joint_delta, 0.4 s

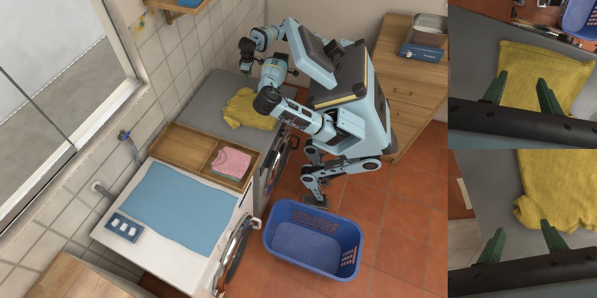R joints 135 27 -88 86 -80 99 -118, 560 -132 964, 0 -1 -100, 4 100 -1, 60. L joints 149 8 -95 106 115 -82 89, 375 -42 964, 1 -1 -100, 11 99 -1, 50. Torso joints 322. Base. Camera 244 1070 2023, 24 -53 -82, -95 -28 -10

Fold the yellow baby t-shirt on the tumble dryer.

R471483487447471477469500 L475430485470480530561495 B500500500
